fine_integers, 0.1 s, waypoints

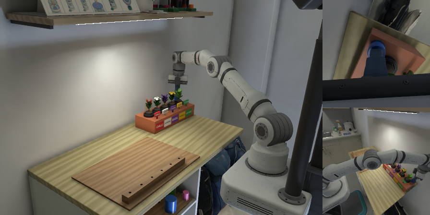R 718 -338 109, 2 0 -100, -89 -47 -1, 0. Base. Camera -215 1119 665, 55 -76 -35, -80 -59 3
71776,-33763,10938,-26848,16222,-239,0,0,0,0

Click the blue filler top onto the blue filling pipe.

71819,-33777,10962,-26853,16324,33,18,-33,-5,7
